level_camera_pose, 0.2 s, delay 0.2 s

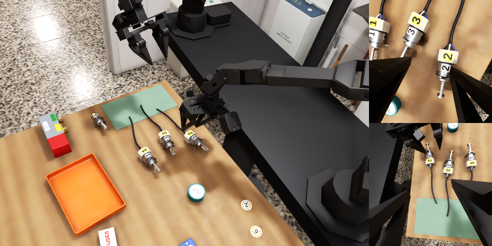R -34 529 684, 43 79 -43, -68 -3 -73, 52. L 73 669 560, -31 95 -5, 78 28 56, 48. Camera 752, 6 76 65, 100 -8 0
R492632421543579457432497427052 L518667390469595495578528556048

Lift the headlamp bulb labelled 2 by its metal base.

R490631420543577453427499432052 L518672390468595493572529563048
